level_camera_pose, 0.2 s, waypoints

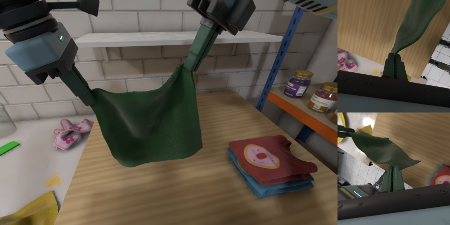R 45 81 284, -41 91 -5, 63 32 71, 2. L -161 141 260, 22 96 19, 32 11 -94, 3. Base. Head -9 34. Camera 1259, 0 57 83, 100 0 0
R511520321459591495563532571002 L460535315522596519532511406003 B500500500 E500500

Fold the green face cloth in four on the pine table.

R512522321457590494553531579000 L460534314518597514529509405005 E499500
